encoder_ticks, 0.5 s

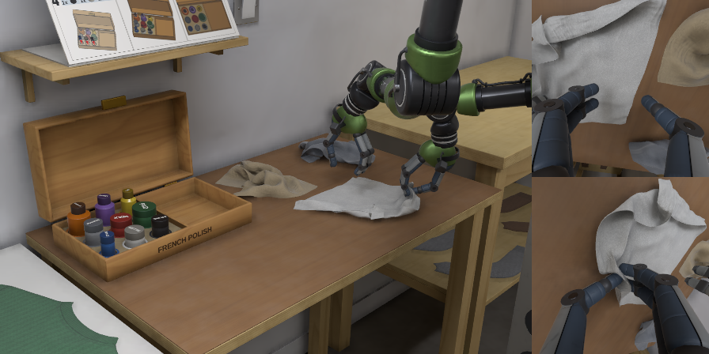R joints -26 -17 93 -8 -85 -19, 354 -83 853, 38 32 -87, 56 66 50, 0, tips 0 -5 142, 12 6 144, -12 6 144. L joints -35 6 77 -33 -59 -122, 490 0 899, -1 0 -100, 98 20 -1, 59, tips 0 39 146, 12 -38 147, -12 -38 147. Torso joints 826. Base. Camera -589 1169 1527, 71 -59 -39, -64 -77 1
1747,1860,3106,1962,1086,1827,0,0,-5,142,12,6,144,-12,6,144,1655,2121,2924,1673,1382,654,59,0,39,146,12,-38,147,-12,-38,147,826,0,0,2048

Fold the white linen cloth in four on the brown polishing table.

1762,1826,3122,1978,1170,1823,0,0,15,130,12,-11,135,-12,-11,135,1610,2170,2820,1773,1529,449,60,0,39,146,12,-38,147,-12,-38,147,826,0,0,2048
